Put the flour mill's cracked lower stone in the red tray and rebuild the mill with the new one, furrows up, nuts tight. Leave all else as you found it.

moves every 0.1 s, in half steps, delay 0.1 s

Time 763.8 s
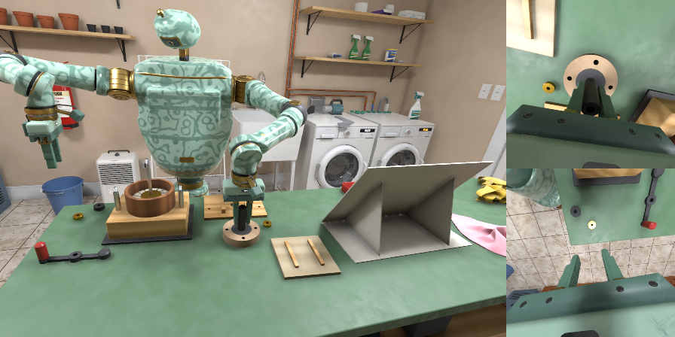C523 R363576422500600500536500407040e309516471 L497609412500600501402500483024e535539472

L458394506e493436490
Re501492501 L448392508e484438487
L439396508e476442485
L434400511e469438486
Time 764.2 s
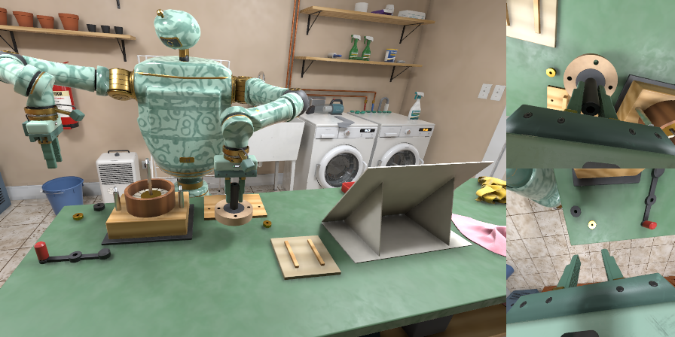C523 R363576423500600500535500406040e309515471 L489591413500600501402501482024e534528470

L429406512e463438486
L424406512e455436486
L421412512e450440488
L418414512e443446486
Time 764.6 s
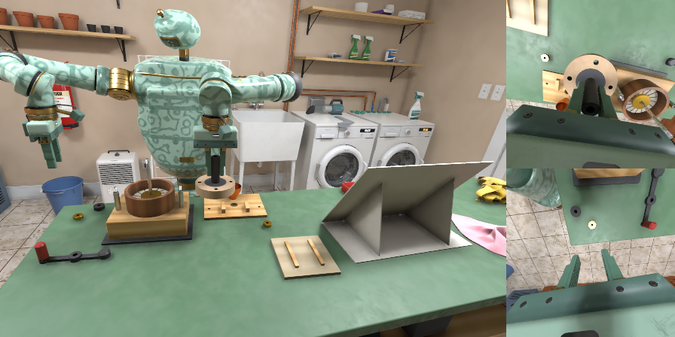C523 R363576423500600500535500407040e309514471 L475572416501600501402501483024e526516467

L414420514e441448489
L410424515e433448494
L407432515e425454494
L404442515e421464495
